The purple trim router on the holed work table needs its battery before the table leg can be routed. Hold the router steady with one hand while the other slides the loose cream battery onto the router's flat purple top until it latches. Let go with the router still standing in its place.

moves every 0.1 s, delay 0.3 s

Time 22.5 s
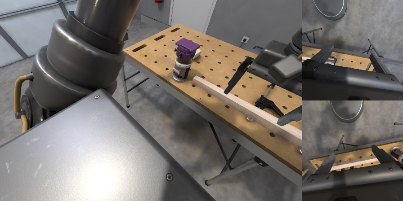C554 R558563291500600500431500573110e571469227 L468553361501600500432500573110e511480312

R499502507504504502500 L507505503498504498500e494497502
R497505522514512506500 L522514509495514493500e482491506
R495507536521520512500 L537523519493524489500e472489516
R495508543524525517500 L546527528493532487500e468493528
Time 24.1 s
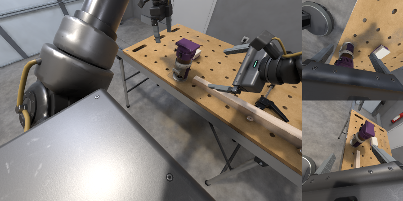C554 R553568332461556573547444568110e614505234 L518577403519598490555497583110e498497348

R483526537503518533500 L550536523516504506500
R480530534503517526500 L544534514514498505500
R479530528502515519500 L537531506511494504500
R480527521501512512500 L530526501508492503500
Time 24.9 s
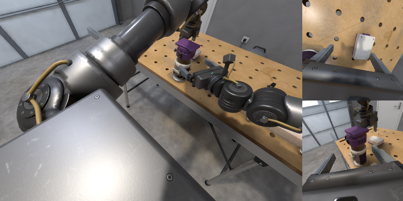C554 R542586359473518595596499527110e611556257 L555602422508596526572477566110e522527347

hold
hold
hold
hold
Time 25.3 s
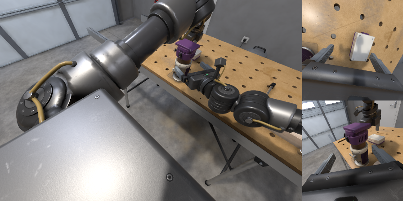C554 R541588360475517595597500525110e610557258 L557604422506596528571476567110e523528346

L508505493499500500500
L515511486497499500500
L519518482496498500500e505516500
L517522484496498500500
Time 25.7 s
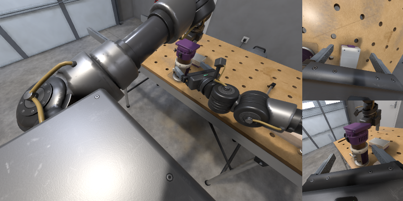C554 R541588360475517595597500525110e610557258 L557604422506596528571476566110e523528346

L514525487496498500500
L510525492496498500500
L506522497497499500500
L502518499498499500500
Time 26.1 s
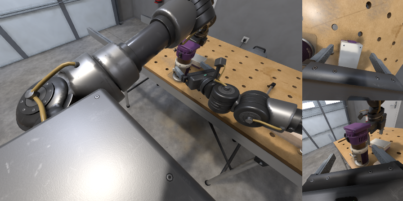C554 R541588360475517595597500525110e610557258 L563610417505597524570479569110e525533346

L498512497497500502500
L495507493496500503500
L493504491495500504500
L491504491495500504500
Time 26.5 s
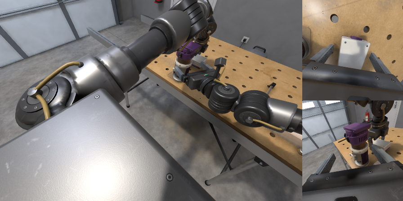C554 R541588360475517595597500525110e610557258 L566619414504598520568483571110e523542350

L491504491495500504500
L492504491495500504500
hold
L497502497
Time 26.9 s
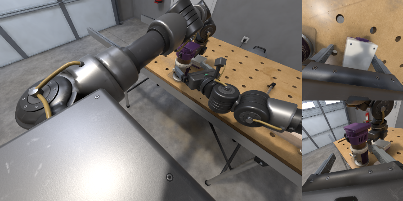C554 R541588360475517595597500525110e610557258 L564621412500599514569490572110e522543351

hold
L499500499500500500460
L500500500500500500460
L500500500500500500460
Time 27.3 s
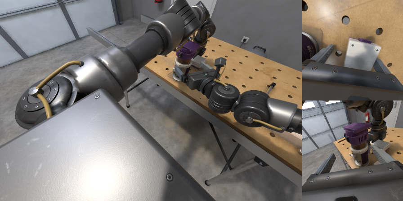C554 R541588360475517595597500525110e610557258 L562622410496599510569495572110e521543352

hold
L499500499500500500460
L499499499500500500460
L500500500500500500490
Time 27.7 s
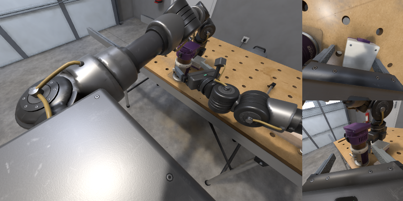C554 R541588360475517595597500525110e610557258 L562622410496599510569496572095e520544352

L500500500500501500490
L500500500501501499490
L500500500501500499500
hold
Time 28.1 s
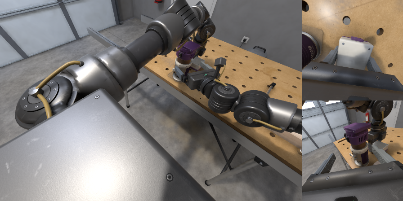C554 R541588360475517595597500525110e610557258 L562622409496599509569496572073e520544353

hold
hold
hold
L501489501
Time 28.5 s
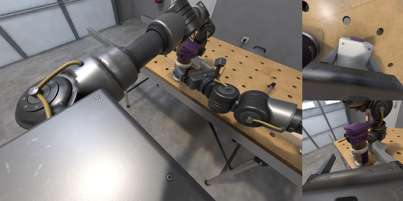C554 R541588360475517595597500525110e610557258 L562622409496599510569496572072e521543352

L500476501
L500459501
L498447499
L495441499500500500500e489469502
L491441500e485472505
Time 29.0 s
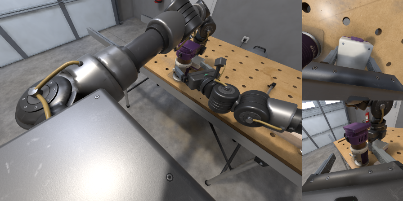C554 R541588360475518595597500525110e610557257 L561619409496599510569496572072e521540351

L486444502e486468501
R500501502 L482446502e486467499
R504504509503500501500 L477448501e485464496
R508507517506500502500 L473448501
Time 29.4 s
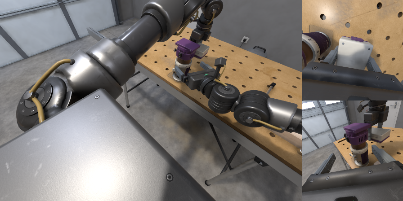C554 R541588360475517595597500525110e610557258 L560598410496599510569495572072e517529352

R508509525509500503500 L466455500499501500500
R504507531509500503500e481524512 L461462499498502501500
R498506534507500502500e476517515 L455473496498503502500
R494504534 L452482492498503502500e498472481
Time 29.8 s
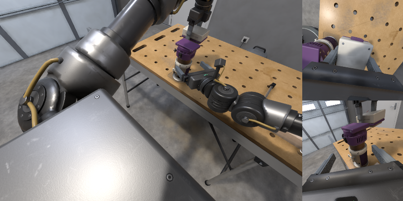C554 R542590364475514596597500525110e609561259 L551578411496599510569495572072e511515351

R492503531 L455493487498502501500e509477475
R493500526501500500500 L463500484499502501500e515484475
R494500521 L473505484499501501500e515490476
R496501516 L481507487e511492480
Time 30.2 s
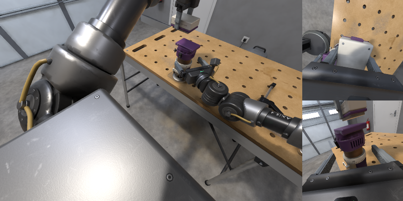C554 R542593378474504597597500526110e598569265 L532567409495600508572498569072e508501343

R498500509 L489504492e506495489
L495500496e502498495
Le500499499
R500499499500500500460
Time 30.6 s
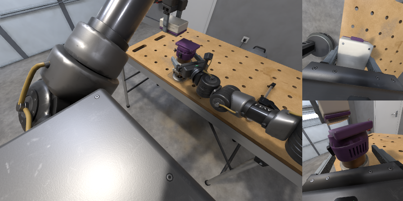C554 R540593387474503596597500526110e591570270 L522570404494600507573500568072e513497336

R500499499500500500460
R499500499500500500460
R499500499500500500460
R500499499500500500460
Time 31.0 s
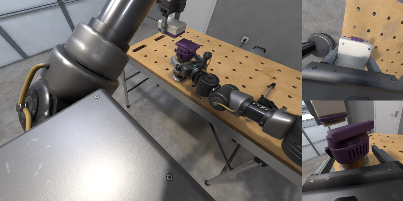C554 R540593387474503597597500526110e591570270 L521570404494600506573500569072e513498336

R500499499500500500460
R501498499500500500490
R501498499500500500490
R501498499500500500490
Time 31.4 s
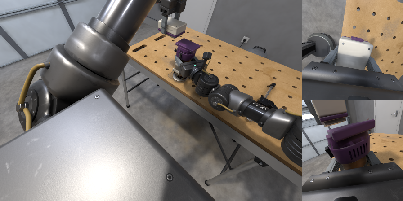C554 R540594387474504596597500526067e591570270 L521570404494600506573500569072e513498336

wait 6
L500497497
hold
hold
hold
L508498491
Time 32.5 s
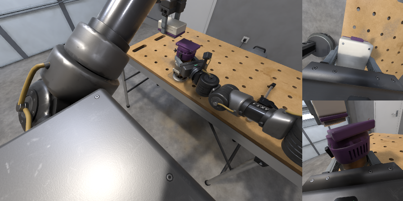C554 R540594387474504596596500526067e591570269 L521570404494600506573500569072e513498336

L515499483500501500500
L521499477
L521499476
L521499476
L520499477500500500500
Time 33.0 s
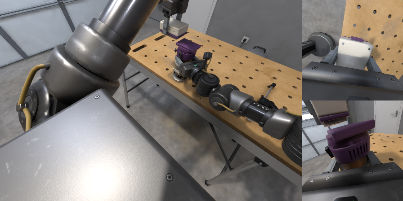C554 R540594387474504596597500526067e591570269 L525570400494600506573500568072e517497331

L520499477
L519499479
L515498483
L510498487
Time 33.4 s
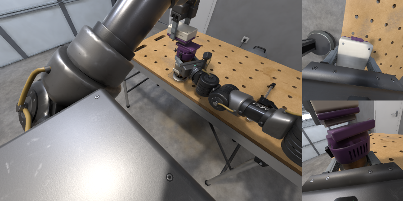C554 R540594387474504596596500526067e591570270 L533571391494600507573500568072e522497323

L505498492
hold
L500497498
hold
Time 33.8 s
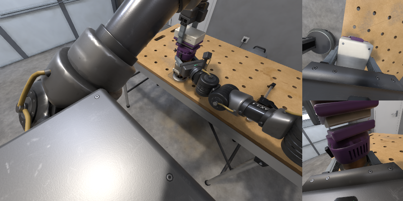C554 R540594387474504596596500526067e590570270 L539572385494600507573500568072e525497318

hold
L500497499
L501497500
L502498500
L501498498
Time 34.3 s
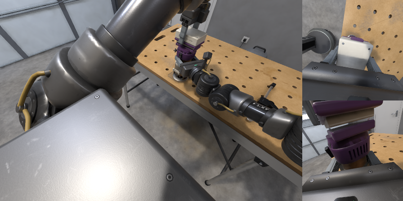C554 R540594387474504596597500526067e591570269 L539572385494600507573500568072e525497318

L501497497
R500499499 L500497498
R500499499
hold
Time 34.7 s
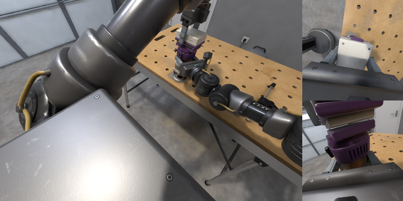C554 R540594387474504596597500526067e591570269 L539572385494600506573500568072e525497319

L501497499
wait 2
L501497498
hold
L500500498
L500502498
L501506498
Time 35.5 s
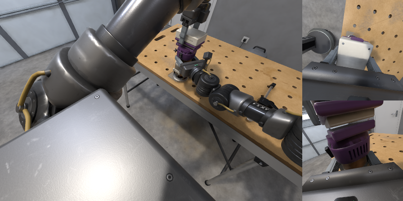C554 R540594387474504596597500526067e591570270 L539572385494600507574500568072e525497319

L501508498
L501509498
hold
hold
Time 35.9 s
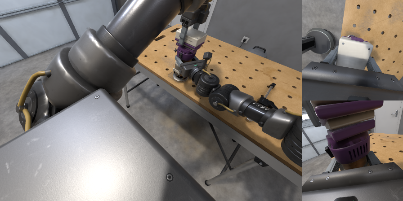C554 R540594388474504596597500526067e591570270 L539572385494600507573499568072e526498319

L501503499
L501497498
L501494498
L501492498
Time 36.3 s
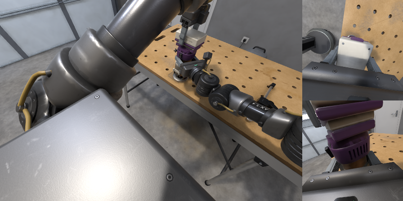C554 R540594388474504596597500526067e591570270 L539573385494600507573500568072e526498319

hold
L500492498
hold
hold
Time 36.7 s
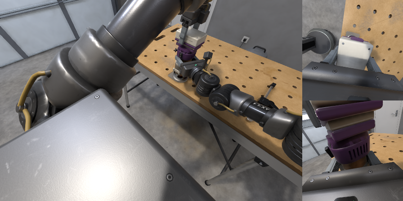C554 R540593387474504596597501526067e591570269 L539572385493600507574500568072e525497318

R499499498 L500496497500500500538
R499499498500500500540 L500498497
R499499498500500500540
R499499498500500500540 L499499498
R501499499500501500536
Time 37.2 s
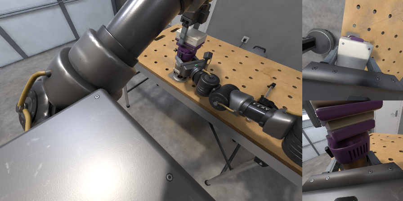C554 R540594388474503596597500526067e591570269 L540572385494600507574500568077e525498318

L500502500500500500500
hold
hold
hold
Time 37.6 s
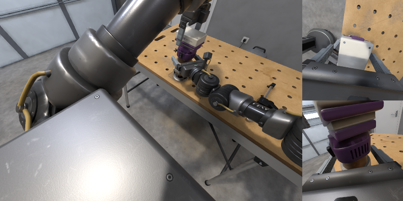C554 R540594387474504597597500526110e591570270 L539572385494600507574500568110e525497319

L500498499
L501487499
R501500498 L502475498
R503499490 L502463498
R505498480 L502457497
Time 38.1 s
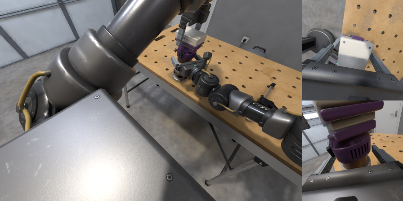C554 R540593387474504597597500526110e591570270 L540570385494600507574500568110e525497319

R509498470 L502456497e469474507
R511499463 L503458497
R511500461 L503464497
R510499463 L502472498
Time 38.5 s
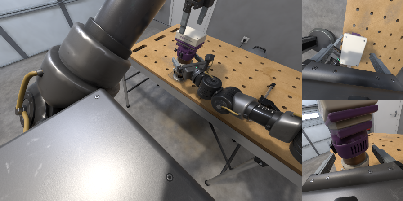C554 R541593382474504597597500526110e594570268 L540557384494600507574500568110e519491320

R509499468 L501484499
R508499475
R504500485 L500499500
L500500500
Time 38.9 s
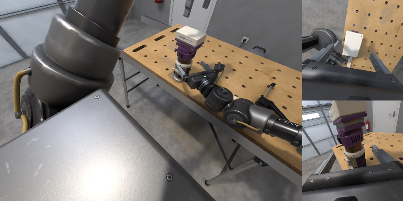C554 R546593367475504597597500525110e606568260 L541543383494600508574500568110e508484323

hold
hold
hold
hold
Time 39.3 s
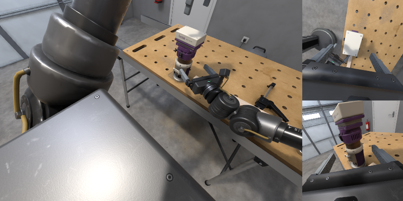C554 R547593362474504597597500526110e611568256 L541543383494600507574500568110e507483324

L500501500
L500501501
hold
hold
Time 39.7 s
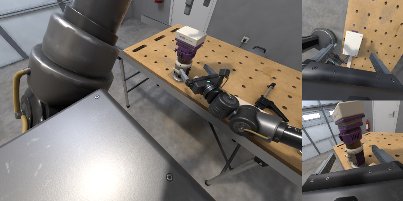C554 R547593362474504597597500526110e611568256 L541543383494600507574500568110e507483324

hold
hold
hold
hold
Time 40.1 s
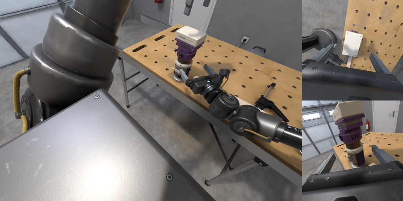C554 R547593362474504597597500526110e611568256 L541543383494600507574500568110e507483324

hold
hold
hold
hold
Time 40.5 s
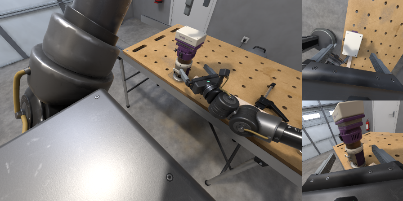C554 R547593362474504597597500526110e611568256 L541543383494600507574500568110e507483324

hold
hold
hold
hold
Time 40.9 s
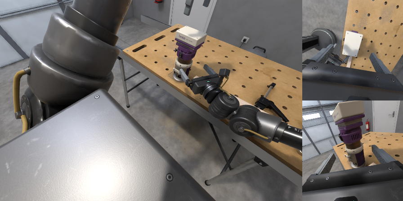C554 R547593362474504597597500526110e611568256 L541543383494600507574500568110e507483324

done
